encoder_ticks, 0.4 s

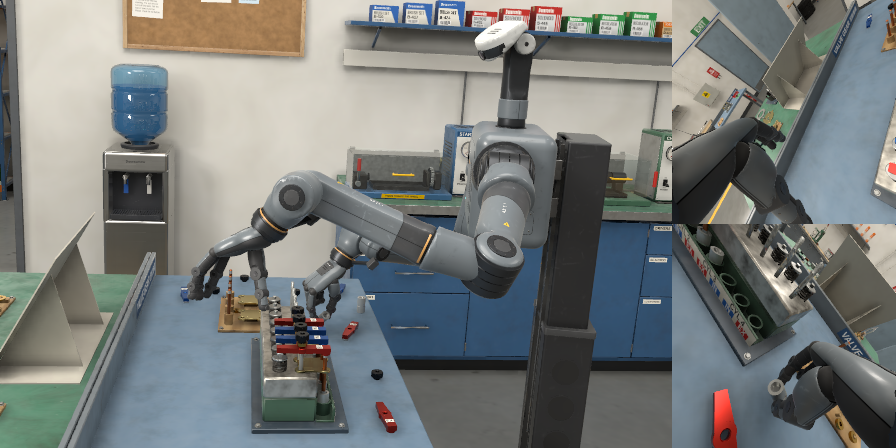R joints 4 14 -44 112 -2 -76 15, 458 -26 46, -2 -16 -99, 85 52 -10, 7, tips 16 31 123, 25 63 124, 6 45 64, -14 42 57. L joints 2 66 16 101 67 -72 -14, 542 540 269, 5 16 -99, -96 26 -1, 96, tips 17 13 122, 29 -106 123, 6 -107 125, -18 -107 121. Torso joints 768. Base. Camera 222 1826 719, 11 -97 -23, -99 -13 5
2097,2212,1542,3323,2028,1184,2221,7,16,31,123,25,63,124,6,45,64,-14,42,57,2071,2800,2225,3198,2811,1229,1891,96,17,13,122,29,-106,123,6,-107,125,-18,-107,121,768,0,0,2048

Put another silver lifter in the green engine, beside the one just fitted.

2131,2217,1668,3304,2309,1152,2119,0,18,39,121,24,56,122,6,45,63,-13,43,57,2071,2800,2224,3198,2811,1229,1891,96,17,13,122,29,-106,123,6,-107,125,-18,-107,121,768,0,0,2048
